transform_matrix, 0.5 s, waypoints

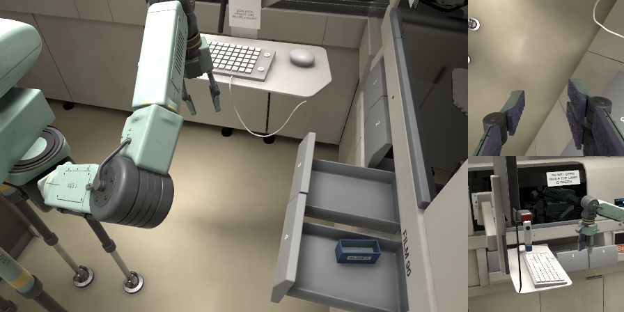R 538 204 1095, 15 2 -99, 91 39 14, 45. Camera 718 -386 1568, -13 67 -73, 99 17 -2
matrix: -0.386 0.911 0.146 0.538 0.922 0.387 0.021 0.204 -0.038 0.143 -0.989 1.095; gripper: 0.045

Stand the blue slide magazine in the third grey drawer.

matrix: 0.179 0.957 0.227 0.660 0.981 -0.191 0.032 0.128 0.074 0.217 -0.973 1.068
